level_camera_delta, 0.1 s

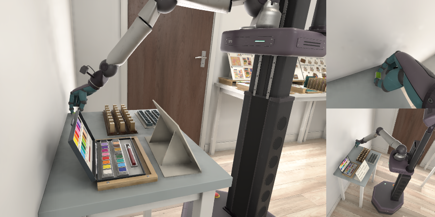R -361 280 845, -14 94 -31, -91 0 42, 8, tips 15 30 124, 15 63 126, 6 44 72, -10 40 64, -22 39 58. Base. Camera 300, 2 28 96, 100 -5 0

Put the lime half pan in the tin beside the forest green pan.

R519484475500488500497t500502500i500499499m500500500r500500500l500500500 B500500500
